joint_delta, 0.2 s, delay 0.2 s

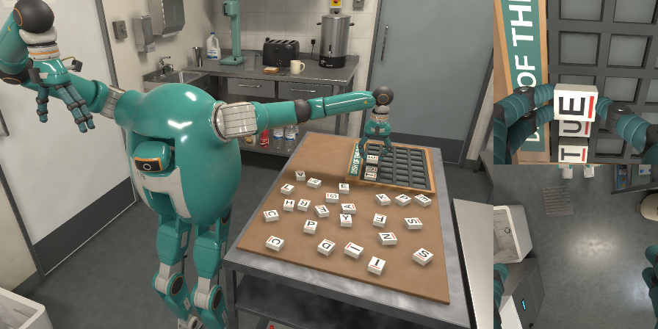R joints 125 43 -60 83 121 -115 -12, 370 -40 387, 0 0 -100, 0 100 0, 126, tips 0 -75 146, 12 74 147, -12 74 147. L joints -66 24 92 73 -108 106 -4, -379 623 70, 1 0 -100, -7 100 0, 36, tips 0 26 145, 12 -27 147, -12 -27 147. Torso joints 483. Base. Camera 903 702 679, -80 -38 -47, -42 91 -2

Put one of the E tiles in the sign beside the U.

L507498492496494489502485t500492498i500506499m500506499 B500500500
